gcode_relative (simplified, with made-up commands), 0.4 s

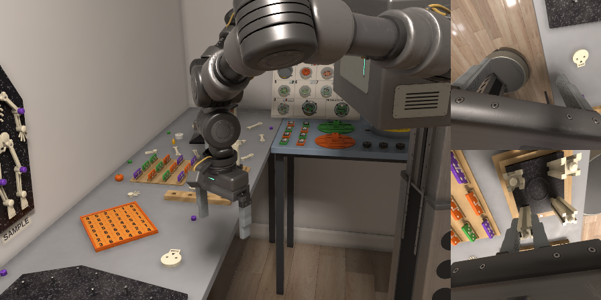R 489 -345 99, 0 0 -100, -96 29 0, 19. L 471 261 189, 0 0 -100, 67 -74 0, 110. Base. Camera 477 1040 655, -2 -93 -37, -100 4 -5

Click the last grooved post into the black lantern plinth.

T1 G91 G1 X-0.1 Y0.2 Z-14.6 A0.0 B0.0 C0.0 S0.4
